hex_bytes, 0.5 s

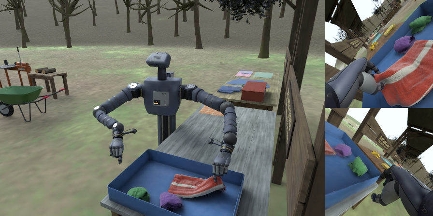R -255 699 1048, 5 88 -47, 10 -47 -88, 26, tips 15 18 125, 15 75 125, 6 43 74, -10 41 66, -22 39 60. L 261 710 894, -10 93 -35, 58 34 74, 10, tips 16 -30 124, 15 -66 126, 6 -43 72, -10 -41 64, -22 -39 59. Base. Camera 1616, -1 34 94, 100 2 0

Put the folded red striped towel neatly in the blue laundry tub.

800800800800800800BAB80080080080080080080080080080080080080080080077E7F18F876473B786E83800800800800800800800800800800800800800800800800800800
